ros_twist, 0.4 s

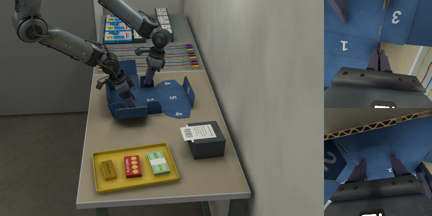R 285 -56 19, 38 2 -92, -6 100 0, 70. L 362 91 40, -31 -2 -95, -6 100 0, 8. Base. Camera 254 -1438 913, 9 83 -56, 99 -11 0

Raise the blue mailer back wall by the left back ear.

right_twist: {linear: {x: 0.000, y: 0.000, z: 0.000}, angular: {x: 0.00, y: 0.00, z: 0.00}}
right_gripper: {position: 0.070}
left_twist: {linear: {x: 0.000, y: -0.001, z: -0.001}, angular: {x: 0.00, y: 0.00, z: 0.00}}
left_gripper: {position: 0.005}
cmd_vel: {linear: {x: 0.000, y: 0.000}, angular: {z: 0.000}}
